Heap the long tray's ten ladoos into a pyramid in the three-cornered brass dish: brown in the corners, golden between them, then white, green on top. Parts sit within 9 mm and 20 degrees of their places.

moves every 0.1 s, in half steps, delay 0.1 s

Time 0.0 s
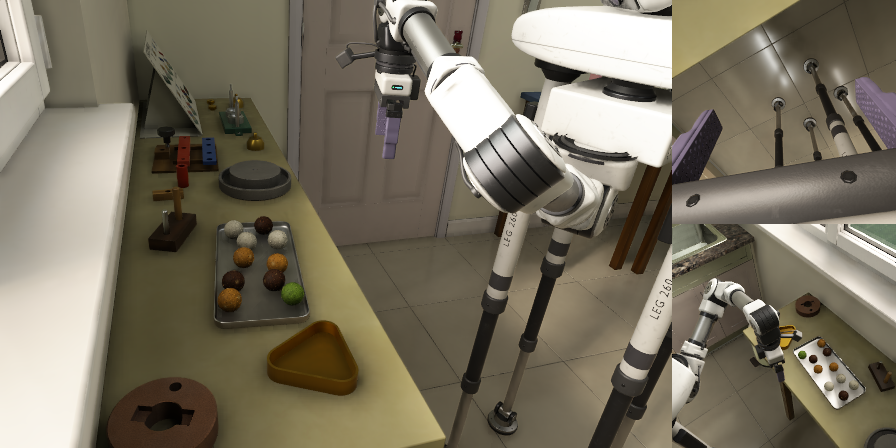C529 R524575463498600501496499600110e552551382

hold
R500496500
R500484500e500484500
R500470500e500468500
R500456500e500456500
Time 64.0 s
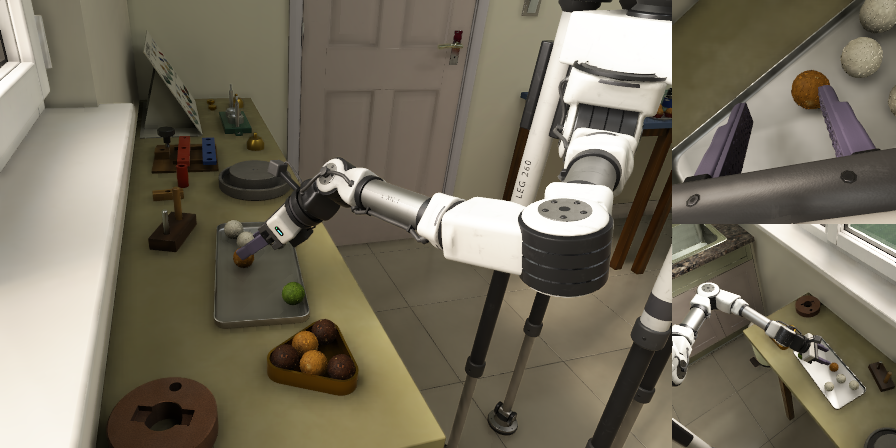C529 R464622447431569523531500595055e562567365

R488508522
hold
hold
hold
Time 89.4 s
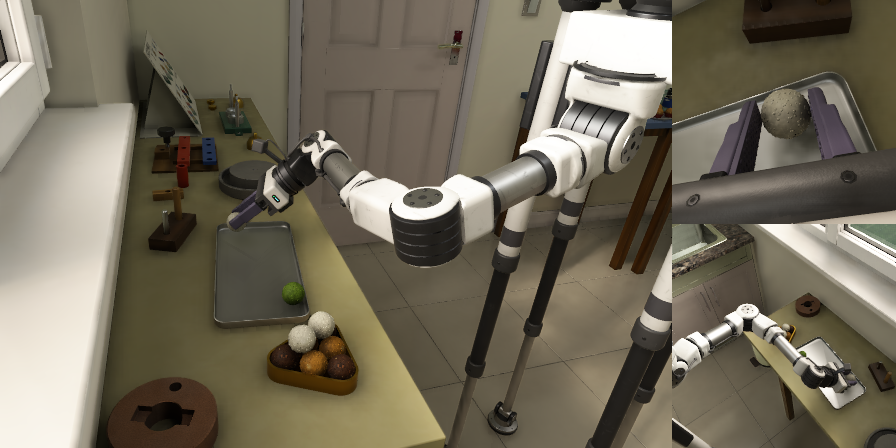C529 R454621472425566497495500600039e538577389

R550460414500518498500e583464402
R550466412500520500500e597466403
R550470410500522500500e605464413
R551472408498524498500e614462420
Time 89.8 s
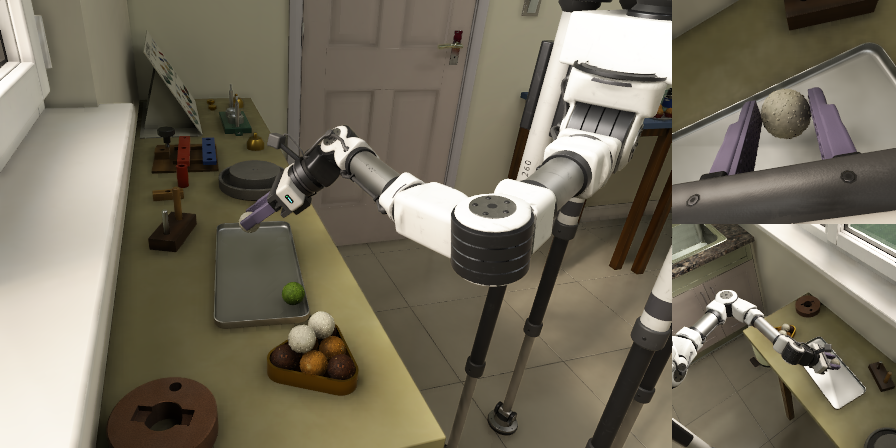C529 R463613456425566505507500600039e551571373

R551476408498524498500e620460430
R551480408500524498500e626454439
R553482407500524498500e626446451
R553484407500524498500
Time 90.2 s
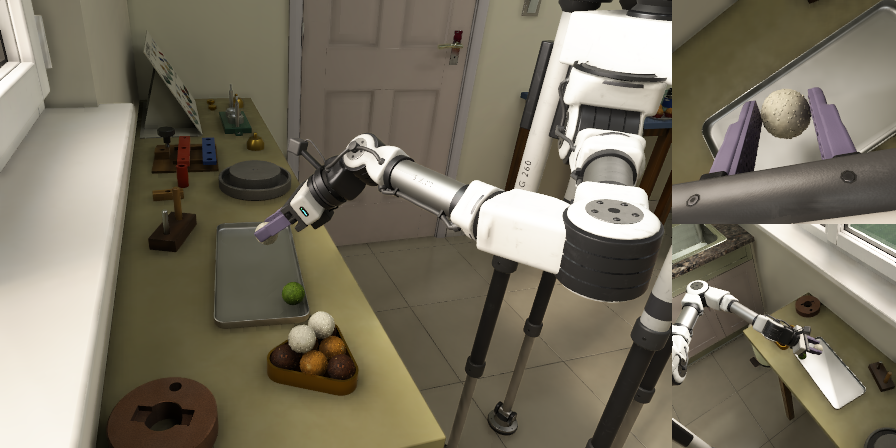C529 R474608437428567518524500597039e576563358

R553488407500526498500e616424480
R553492407500526498500e603420494
R551494406500522500500
R551498406500520500500
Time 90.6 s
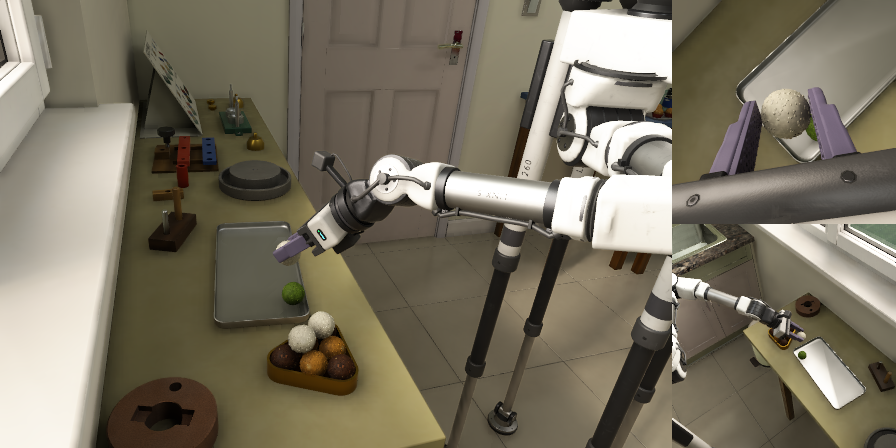C529 R485606417433568530541500591039e601548354

R553506407500520500500
R554510411500522500500
R548520422500518500500
R539528434500514498500
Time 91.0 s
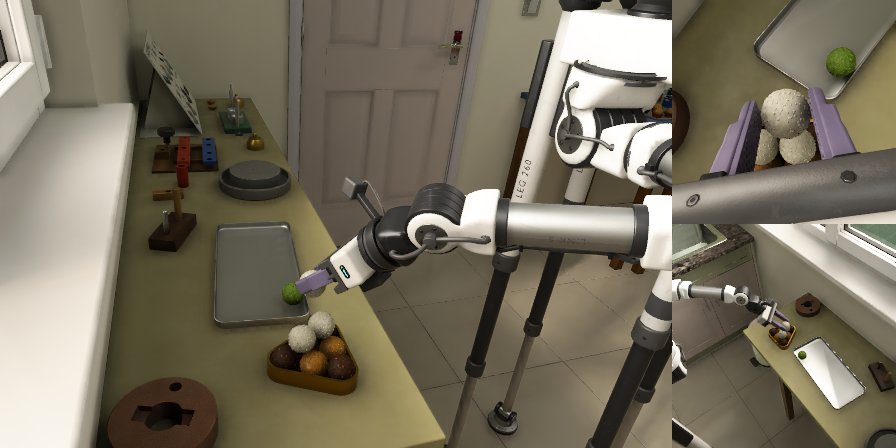C529 R497607395438568540555500584039e623557354

R527530454498510498500
R515528474
R506518489
hold
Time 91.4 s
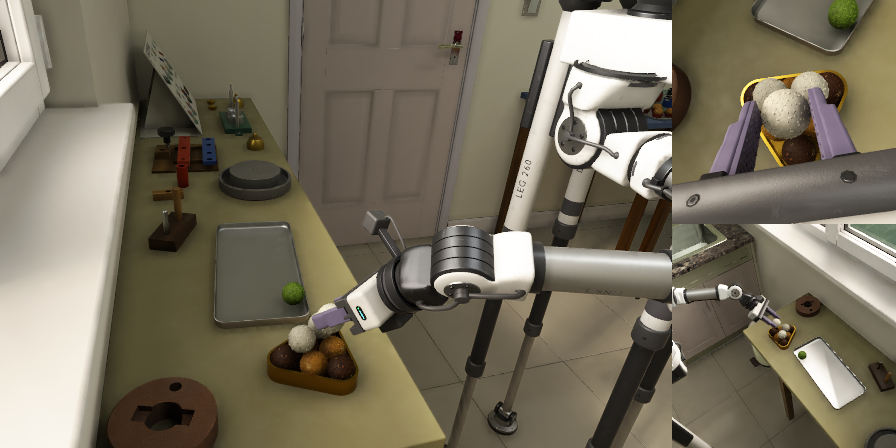C529 R502612387441568543559500581039e627563355

R500500500
hold
R500502502
R500512502
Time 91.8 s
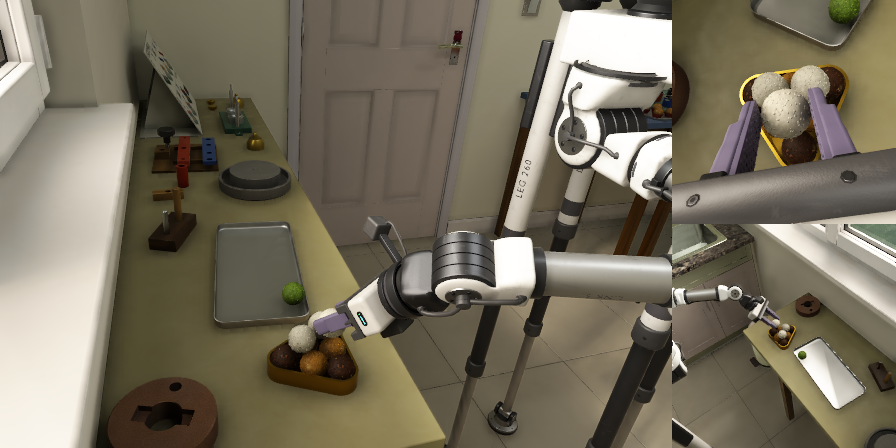C529 R502613387441568543559500581039e627563355

R500524502
R500536502
R500540502
R500534502
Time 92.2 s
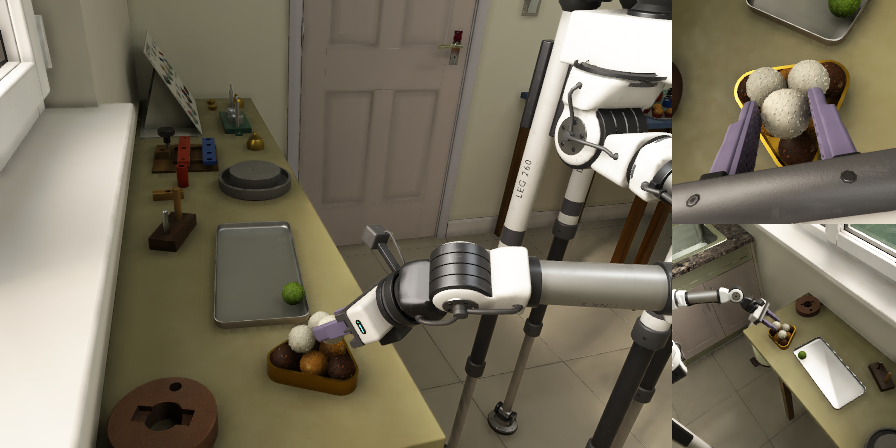C529 R502619387441568543559500581039e626567355

R500522500500500500505
hold
hold
hold
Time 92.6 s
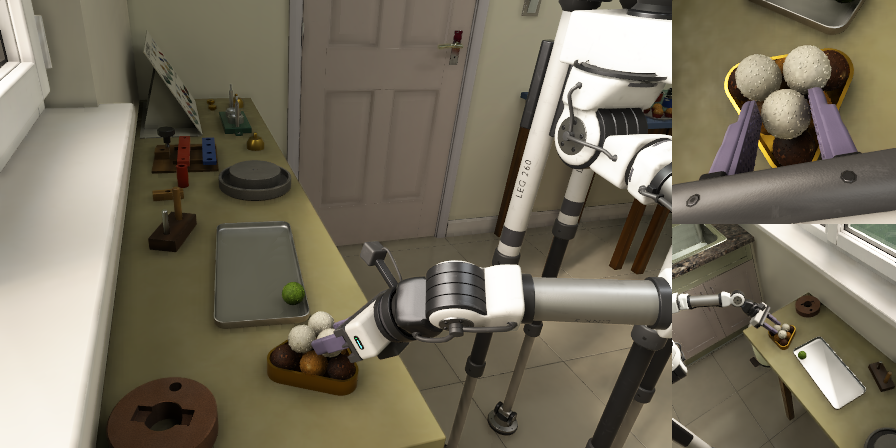C529 R502623387441568543559500581044e626568355

R500500500
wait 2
R500488502
R496474507500498500500
R489460526500494500500
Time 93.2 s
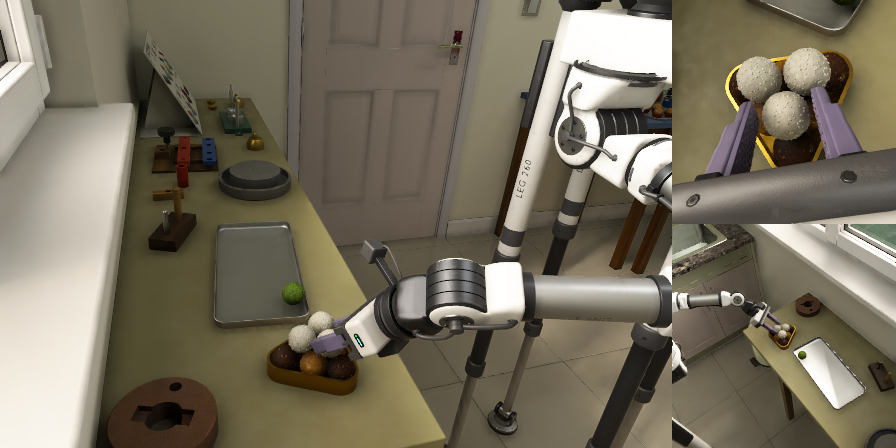C529 R502620388441568543559500581044e626567355

R481456547500486500511
R473468564500478500500e465426493
R472482570500474500500e454424495
R472494572500472500500e450464494
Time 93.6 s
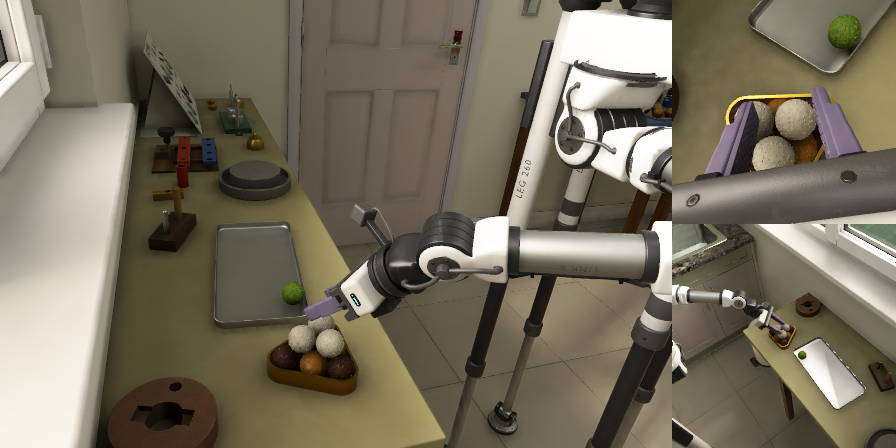C529 R498614398437569536549500587044e622556354

R472502572500470500500e451520492
R470512571502468502500
R467520573502464502500
R468524571500466502500
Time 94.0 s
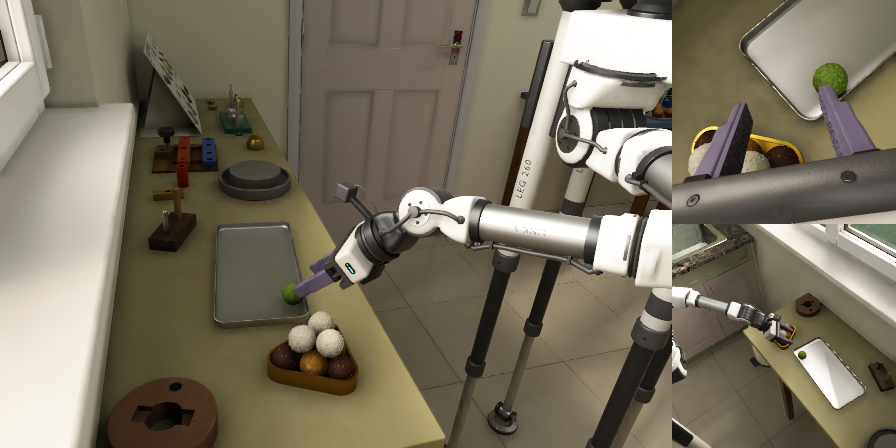C529 R491616415429568520527500596055e607564353

R473532564500470502500
R480534549500478500500e435570518
R488530532500488500500e456542516
R493520517500494500500e478522508
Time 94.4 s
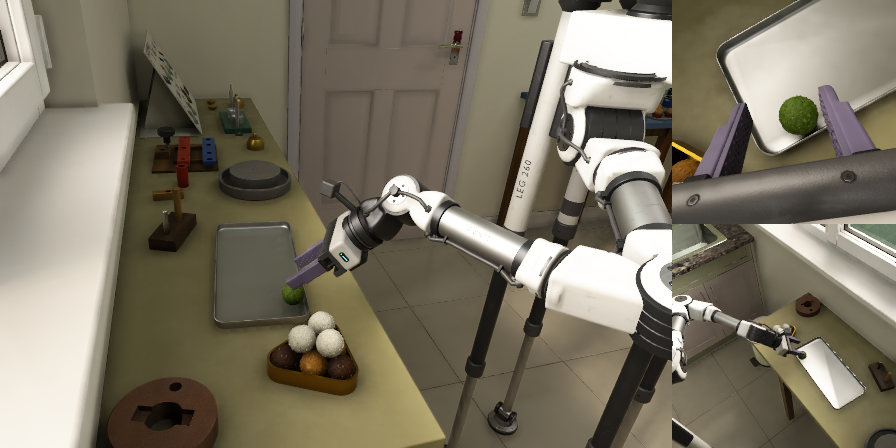C529 R487622426427568508511500599055e593580356

hold
hold
hold
hold
R498510500500500500497
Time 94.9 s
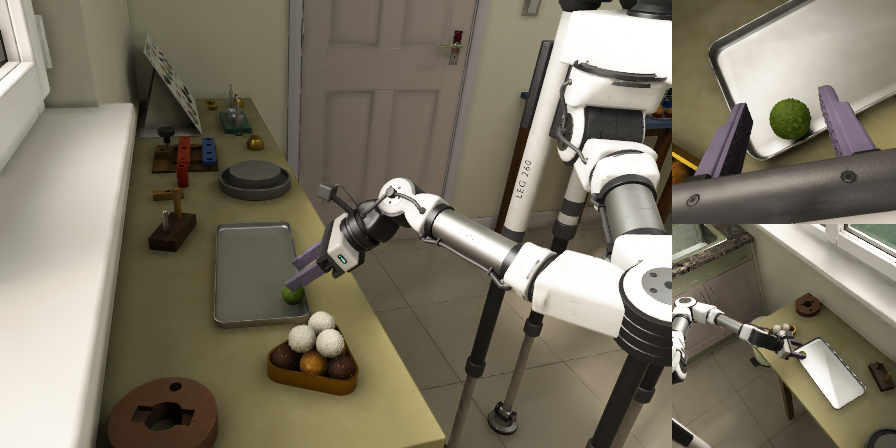C529 R486623426427568507510500600055e592581357

R496520501500500500496
R496530501
R498534500
R500528500500500500497
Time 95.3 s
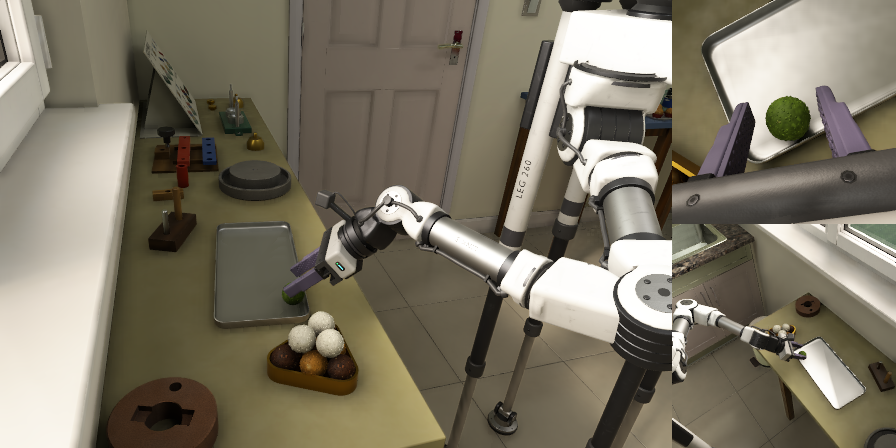C529 R486629427427568507510500600051e593585358

R500518500
R500510500500500500497
hold
R500502500500500500497
